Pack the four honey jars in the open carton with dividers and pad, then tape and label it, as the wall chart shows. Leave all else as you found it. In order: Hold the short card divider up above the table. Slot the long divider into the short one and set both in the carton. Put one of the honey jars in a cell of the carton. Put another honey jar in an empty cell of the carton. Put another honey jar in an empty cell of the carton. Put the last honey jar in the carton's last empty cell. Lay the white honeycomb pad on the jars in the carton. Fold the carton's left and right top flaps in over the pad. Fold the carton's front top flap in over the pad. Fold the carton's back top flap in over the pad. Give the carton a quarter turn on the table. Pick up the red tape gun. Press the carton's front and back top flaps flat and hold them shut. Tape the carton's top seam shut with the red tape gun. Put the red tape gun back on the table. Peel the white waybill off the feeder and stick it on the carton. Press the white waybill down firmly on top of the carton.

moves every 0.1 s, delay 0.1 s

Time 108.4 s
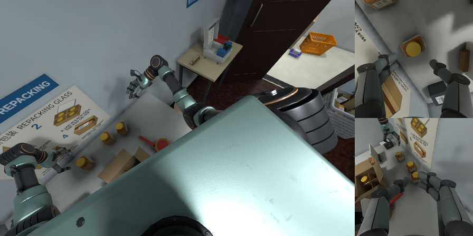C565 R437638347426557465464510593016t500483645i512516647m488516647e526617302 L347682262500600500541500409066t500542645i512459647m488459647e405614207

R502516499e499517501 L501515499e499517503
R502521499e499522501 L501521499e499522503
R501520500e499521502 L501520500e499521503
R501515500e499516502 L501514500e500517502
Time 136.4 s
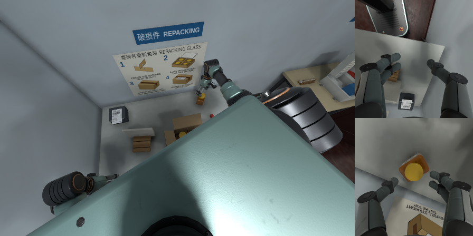C565 R552686390500600500428500430065t500458645i512541646m488540646e571611314 L423661236500600499407499464055t500536645i512465646m488465647e457623167

R500521499500501500500t500505500i500497500m500497500
R499517499t500502500i500498500m500498500
R500512499t500504500i500497500m500497500
R500507499t500499500i500499500m500500501
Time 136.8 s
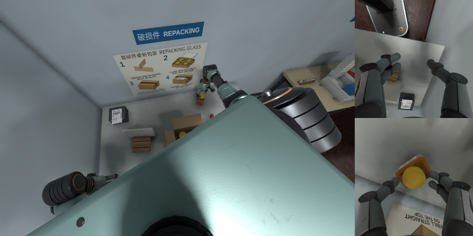C565 R552694390500600500428500431061t500461645i512539646m488539646e567611316 L423661236500600499407499464055t500536645i512465646m488465647e457623167

hold
R500500499t500499500
R500499499t500504500i500496500m500496500
Rt500512500i500488500m500488499
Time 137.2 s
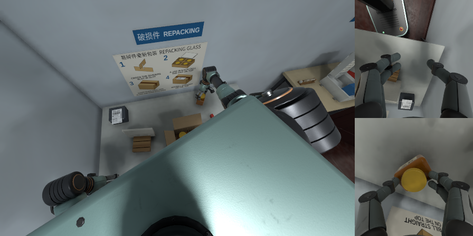C565 R552696390500600500428500431061t500461645i512538646m488539647e566611316 L423661236500600499407499464055t500536645i512465646m488465647e457623167

hold
Rt500501500i500499500m500499500
Rt500506498i500497499m500497499
Rt500515496i500490498m500490498
Rt500524493i500483496m500483496
